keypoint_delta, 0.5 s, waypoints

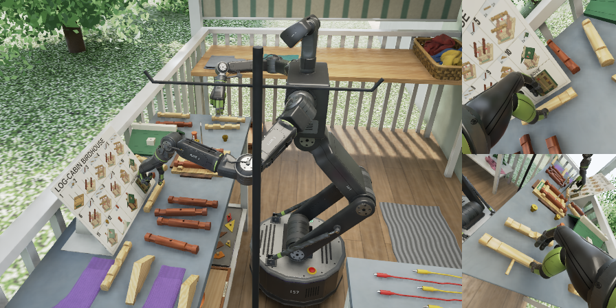R -75 872 1858, 0 100 0, -21 0 -98, 36, tips 15 22 124, 24 72 125, 7 73 125, -10 40 66, -21 39 59. L -333 873 1214, 0 100 -1, 98 0 -18, 36, tips 15 -21 124, 23 -73 125, 6 -72 126, -10 -40 66, -22 -39 59. Base. Camera 942, -1 53 85, 100 3 0

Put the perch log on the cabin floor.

R510500509501501504499501495t500500500i500500500m500500500r500500500l500500500 L500500500t500501499i500500500m500500500r500500500l500500500 B500500500
